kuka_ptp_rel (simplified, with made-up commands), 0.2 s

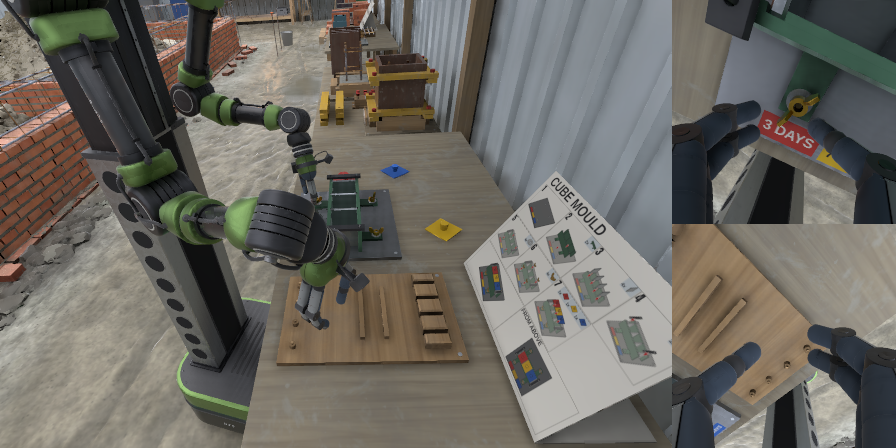R joints 23 7 104 42 -105 105, 494 -323 1013, 0 0 -100, -42 -91 0, 39, tips 0 -29 145, 12 28 147, -12 28 146. L joints -6 -34 122 24 -67 121, 274 184 903, -2 17 -99, 54 -83 -16, 40, tips 0 29 145, 12 -28 147, -12 -28 147. Torso joints 772. Base. Camera 637 -702 1500, -25 76 -60, 96 27 -6

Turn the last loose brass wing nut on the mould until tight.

R: GRIP(39.2)
L: PTP_REL {A1 -0.02, A2 -0.18, A3 2.24, A4 -0.19, A5 -2.13, A6 0.41}
L: GRIP(39.8)
